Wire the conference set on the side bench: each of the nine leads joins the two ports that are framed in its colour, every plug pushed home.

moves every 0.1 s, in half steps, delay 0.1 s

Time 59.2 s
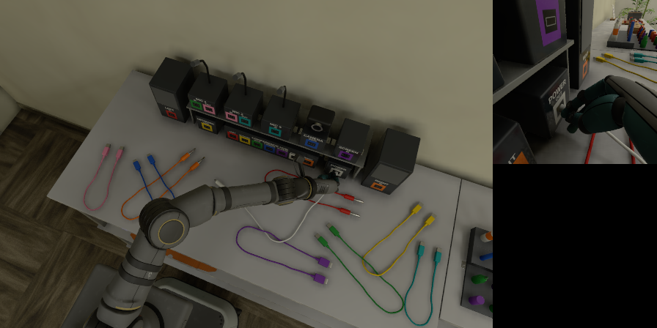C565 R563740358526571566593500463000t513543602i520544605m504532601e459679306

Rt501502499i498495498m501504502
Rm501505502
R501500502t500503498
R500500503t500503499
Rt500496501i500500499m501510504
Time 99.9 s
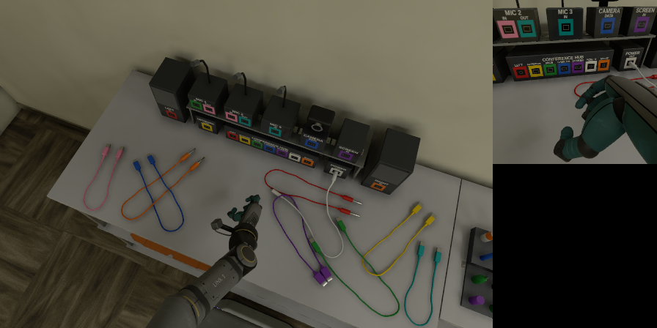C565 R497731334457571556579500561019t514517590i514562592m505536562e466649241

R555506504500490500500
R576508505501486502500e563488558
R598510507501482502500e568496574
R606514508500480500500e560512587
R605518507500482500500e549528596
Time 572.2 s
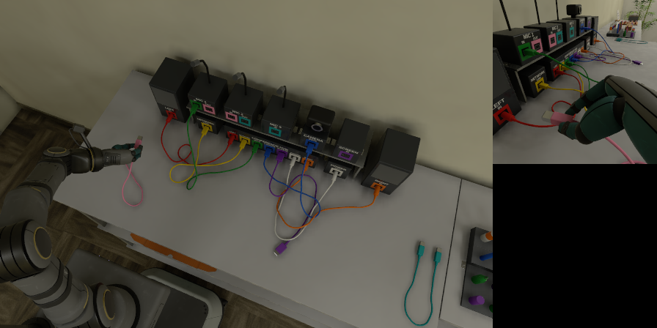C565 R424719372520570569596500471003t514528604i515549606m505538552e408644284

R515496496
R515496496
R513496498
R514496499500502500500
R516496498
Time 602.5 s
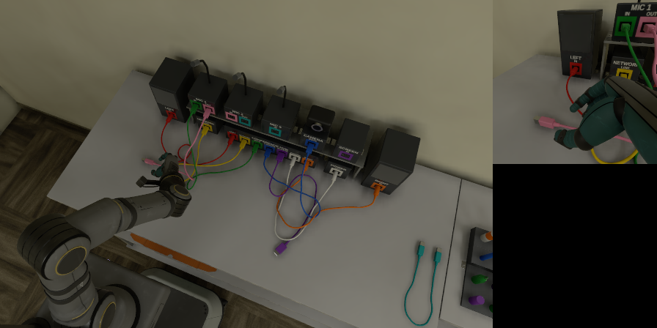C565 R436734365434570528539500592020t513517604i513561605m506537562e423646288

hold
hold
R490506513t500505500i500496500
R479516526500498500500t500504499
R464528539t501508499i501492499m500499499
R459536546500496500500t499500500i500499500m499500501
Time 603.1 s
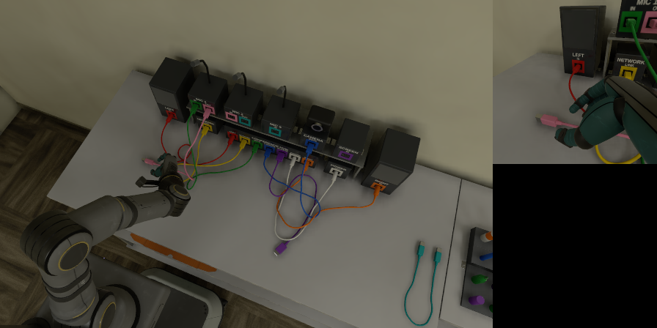C565 R434736367434570527538500592014t513521604i513558605m506537562e423647291

R468538537t500504500i500495499m499500500
R480538523t500499500i500501500m500500501
R493530508t500502500i500497500
R500520503t500499500i500502500
hold
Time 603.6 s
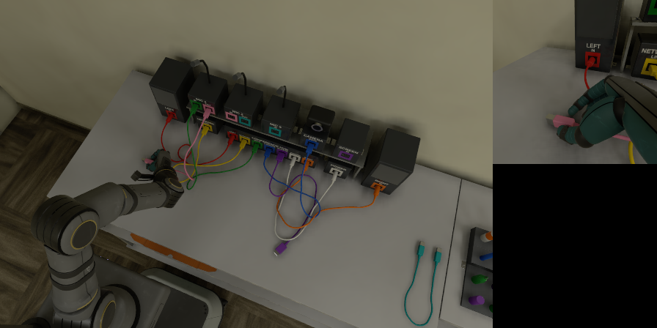C565 R428744373434570526537500593010t513523604i513555605m505537562e423651298

hold
hold
Rt500502501i500499501
R500500500t500504500i500497500
Ri500496500
R500500500t500505500i500495500
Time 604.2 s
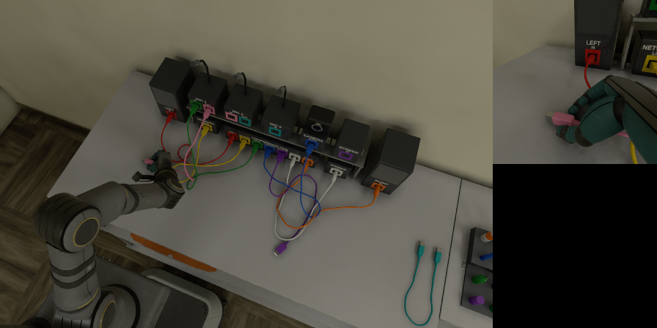C565 R428745373434570526537500593008t513525604i513555605m506537562e423652299

Ri500496500
Rt499504500i500495500
Rt499504500i500495500
Rt499502499i500498499
Rt500506498i501495498m500500499
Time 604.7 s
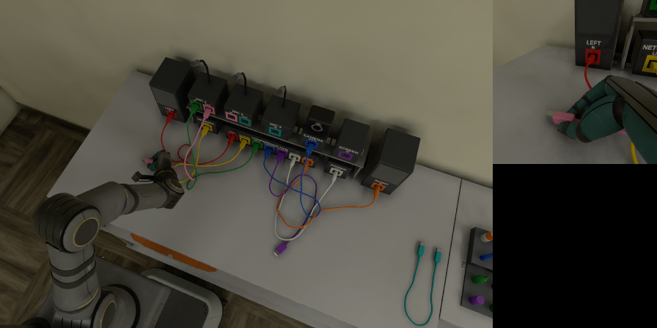C565 R428745373434570526537500593002t513528605i513550606m506537562e423651299

Rt501510496i502491496m500500497
Rt500510497
Rt500505499i501495499m500500497
Rm500500497
hold
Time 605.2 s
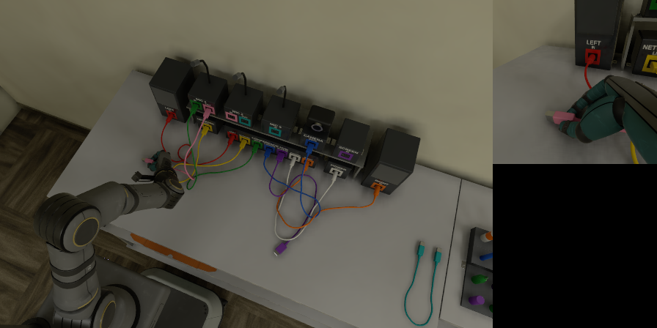C565 R428745373434570526537500593001t513529604i514550605m506537559e423651299

Rm500500497
hold
Rt501506498i501493497
R499496496500498500500t501511496i501488495m500500498
R497492490500496500500t501513495i502487495
R493484478500492500500t501514495i502487495m500501498
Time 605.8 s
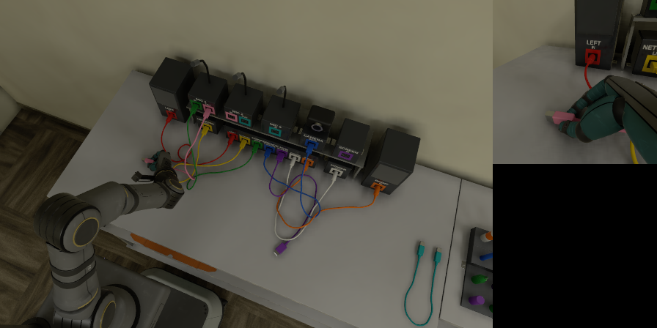C565 R428745373434570526536500593001t513529604i513549605m506537555e423651298

R489478466500486500500
R484468452500480500500m500501499
R480462440500476500500m500500499
R476456428500474500500t502515494i503485494
R476452421498472501500t502518493i503482493
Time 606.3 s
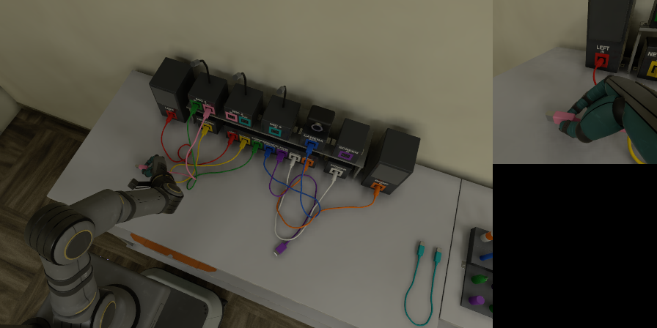C565 R424739363431571517524499597001t513530604i513549605m506538553e422646289

R483448423494476502500t503521491i504480491
R496442431488482501500t503523489i503476488
R520432450478498504500t503526487i504474486
R547422470469514506500t504529485i506472484
R569414486459526508500t504528486
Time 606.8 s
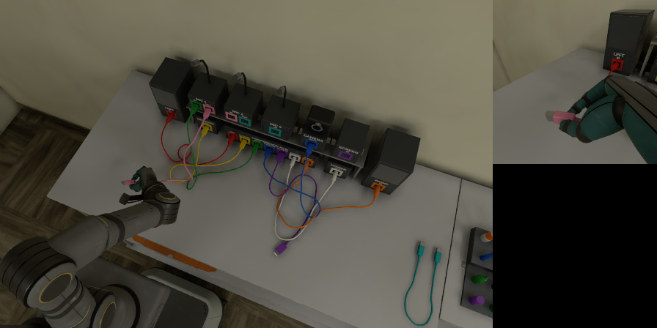C565 R423726347429570503513508599000t514531604i514549605m506538553e419641271

R580412493454534509500t503525488i505474486
R584420499452540513500t502518493i503481492m500500499
R588434504455546516500t501512496i502487495
R589458509457550520500t502516494i502484493
R590480513461554522500t503519492i502480491
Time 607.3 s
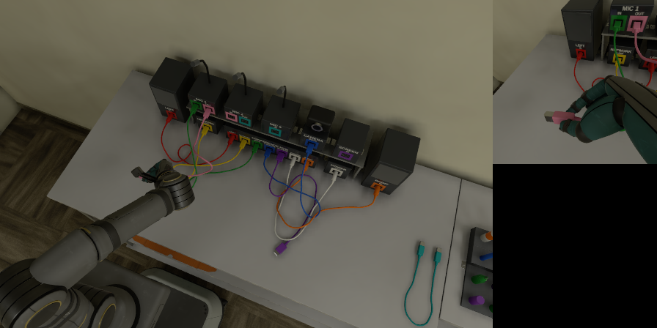C565 R441708346423564502537542583001t513530604i514549605m506538552e420641269

R589496516464558525500t504522490i504478489m500500501
R590502517466560528500t504525488i505476487
R588504517470562530500t504527486i506473485
R588506517474562532500t504529485i506472484
R588506517476562535500
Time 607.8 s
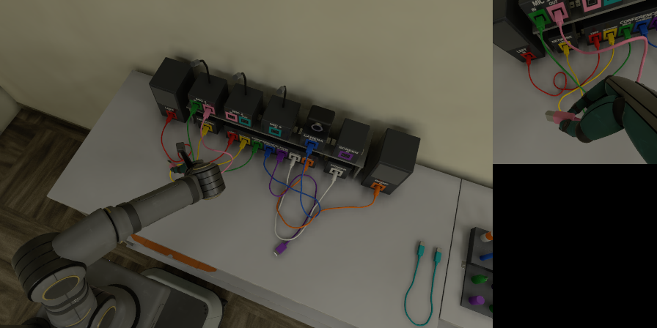C565 R461707350417550523555570546000t514531604i513549605m506538553e426644282

R588506517479560536500
R585504517483560538500
R582504519487560540500
R569502528491562542500e533530538
R551500542494562542500
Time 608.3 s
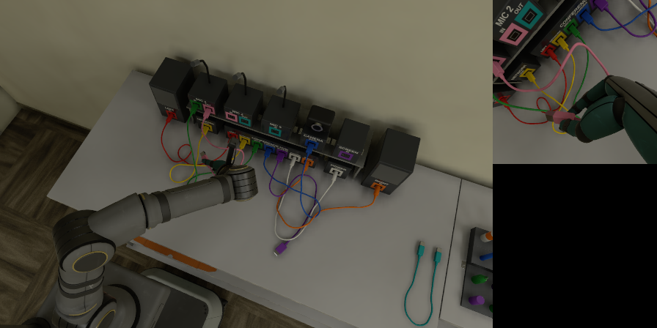C565 R480707355423531556544589510000t514531604i513548605m506538553e436651292

R529494558498562541500
R513490570503560540500
R500488577508560541500
R497492577510556540500
R498504567508546531500
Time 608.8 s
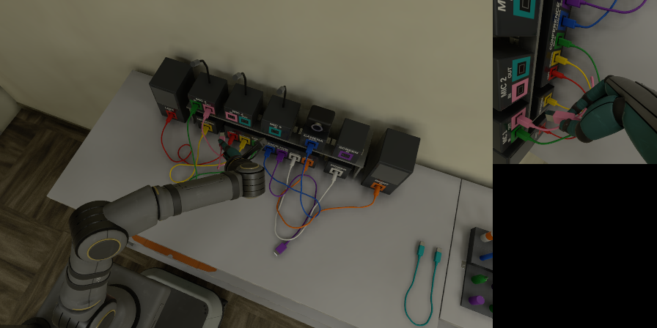C565 R486705371450509586513599497000t514531604i513548605m506538553e436653296

R501518554507534522500
R503532538504520512500t503526488i505475487
R505540524504510505500t502518493i503481492m500501499
R505536514t501512496i502487495
R503528508
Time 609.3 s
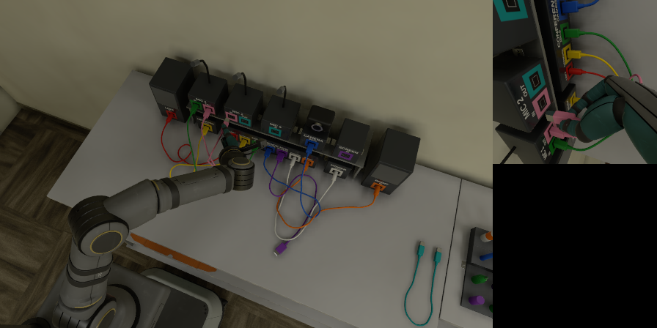C565 R487710381468500595500600500001t514530604i516549605m506538552e436656299

Rt502513495
Rm500499501
hold
hold
hold
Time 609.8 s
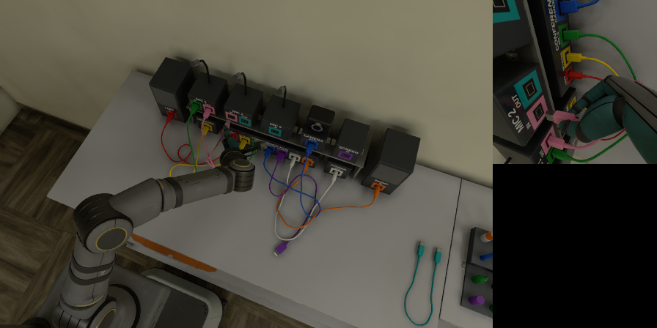C565 R487713382468500595500600500001t514530604i513549605m506538553e437656300

hold
R501500502
R502498503496500498500t501512496i502488495
R502496506492502493500i502489496
R503492508490502490500t501511497
R502492509490502490500t501510497
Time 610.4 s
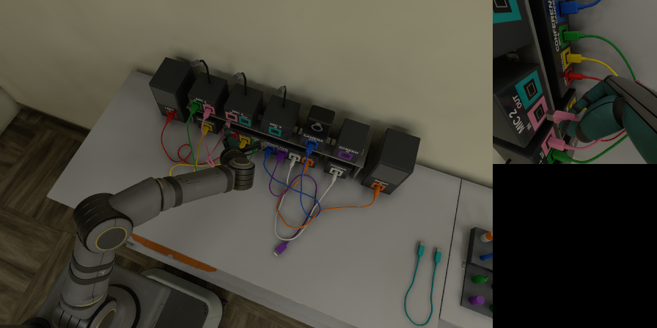C565 R487712382469503595502600498001t514530604i513549605m506538553e436656300

R503494508i502490497
R503498508
R504500509
R504500509
R503500508
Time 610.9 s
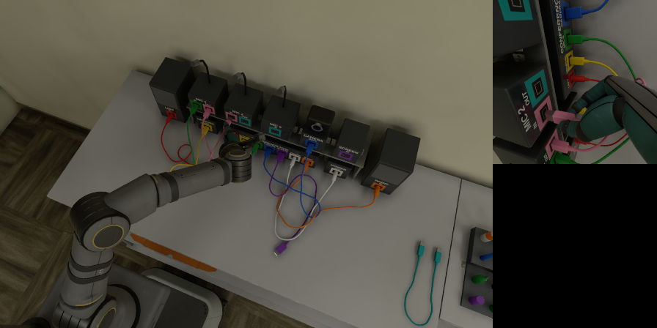C565 R488712384470508595506600494001t514529604i514549605m506538553e435657301

R502498506
hold
hold
R501500502
hold
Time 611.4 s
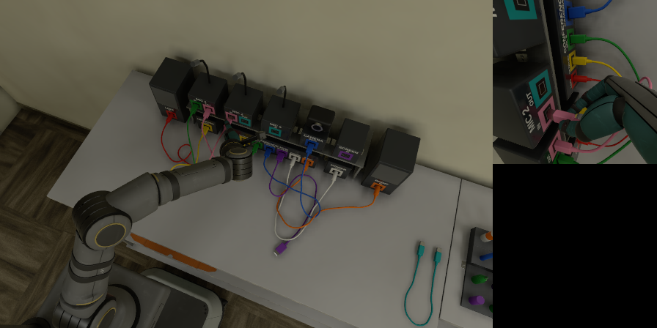C565 R488712385470508595506600494001t515530604i514549606m506538553e436657301

hold
R502498503
R502498506
Ri501489496
Rt501513496i502486495
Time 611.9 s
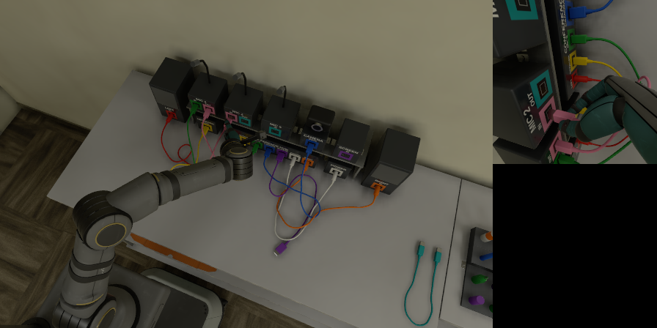C565 R488712385470508595506600494001t515530604i514549606m506538553e436657302

Rt501515494i502484493
Rt501517493i503482492
Rt502519492i504480491
Rt502521491i504479490
R501502502504500499500t502523489i505476488
R497504500512502496500t502524489
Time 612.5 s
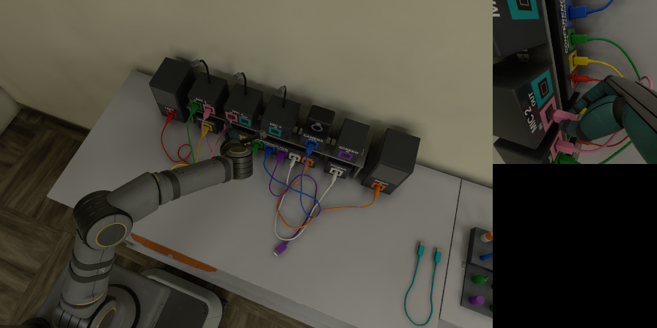C565 R488712386470508595506600494000t515530604i513549605m506538553e436657302

R498502501515502496500i505476487
R500500503507502500500t501521491i504478489
R502496506498500501500t500513495i502485494
R502496509494500502500t500511496i502488495
R504494512494500502500t501514495i503485494
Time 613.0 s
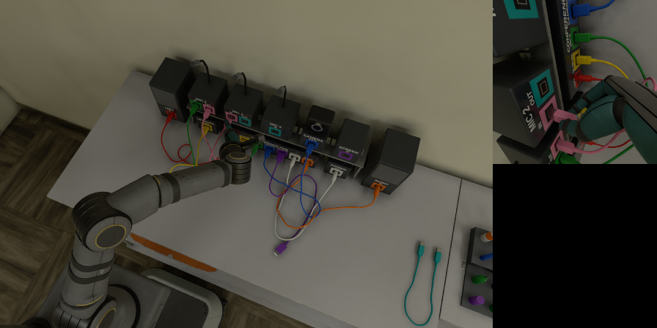C565 R488712386471503596507600499001t514530604i513549605m506538553e436657301

R504496512494500502500t501517493i503482492
R505496514t502519492i504479491
R505498514t501521491i502476488
R507496512t502523490i499473486
Ri504473486
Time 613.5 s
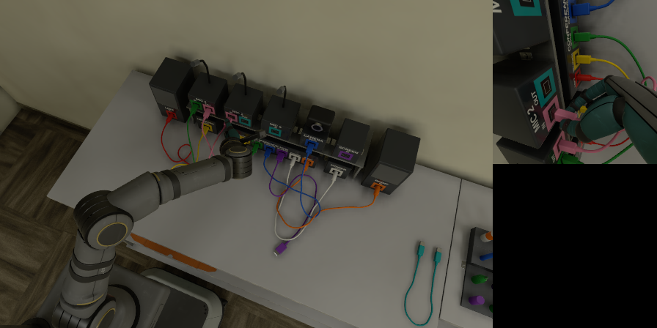C565 R489712387471506595505600495000t513531603i514550605m506538553e436658302

Rt505522490i505474487
R502498509
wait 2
R501498504
R501500502t505517493i504480491
R501500502t501506498i501493498
Rt499500500i500501500
Rt500499500i500501500
